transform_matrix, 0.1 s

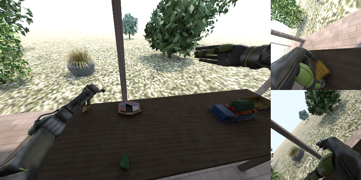R 534 -199 480, 40 90 -15, 91 -42 -8, 96, tips 15 -12 123, 21 106 124, 4 106 125, -13 107 122, -28 104 102. L 572 476 30, -32 20 -93, -53 -85 0, 43, tips 15 -7 125, 15 -87 125, 7 -43 74, -10 -41 66, -21 -40 59. Base. Camera 109 11 565, 81 10 -58, 12 -99 0
right matrix: 0.136 0.906 0.401 0.534 0.106 -0.416 0.903 -0.199 0.985 -0.081 -0.153 0.480; gripper: 0.096; thumb: 0.015 -0.012 0.123; index: 0.021 0.106 0.124; middle: 0.004 0.106 0.125; ring: -0.013 0.107 0.122; little: -0.028 0.104 0.102
left matrix: 0.786 -0.527 -0.325 0.572 -0.489 -0.850 0.196 0.476 -0.379 0.005 -0.925 0.030; gripper: 0.043; thumb: 0.015 -0.007 0.125; index: 0.015 -0.087 0.125; middle: 0.007 -0.043 0.074; ring: -0.010 -0.041 0.066; little: -0.021 -0.040 0.059
base: 0.000 0.000 0.000

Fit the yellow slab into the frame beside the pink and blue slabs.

right matrix: 0.135 0.906 0.402 0.534 0.106 -0.416 0.903 -0.199 0.985 -0.080 -0.152 0.480
left matrix: 0.786 -0.527 -0.323 0.570 -0.489 -0.850 0.196 0.478 -0.378 0.004 -0.926 0.022; gripper: 0.042; thumb: 0.015 -0.008 0.125; index: 0.015 -0.086 0.125; middle: 0.007 -0.044 0.073
